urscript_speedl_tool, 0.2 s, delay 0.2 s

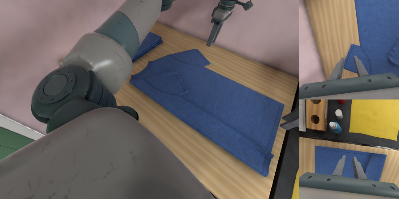R 505 436 193, 0 100 0, -65 -1 -76, 30. L 341 407 662, 0 100 0, -65 0 -76, 40. Base. Head 53 56. Camera 519, 0 83 56, 100 0 0

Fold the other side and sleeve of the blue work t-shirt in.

speedl(in_tool([0.061, 0.016, 0.000, 0.00, 0.00, 0.00]), a=5) # right
rq_move(196) # right
speedl(in_tool([0.000, 0.000, 0.000, 0.00, 0.00, 0.00]), a=5) # left
rq_move(175) # left
set_base([0.000, 0.061, 0.00])
set_head([0.00, 0.00])
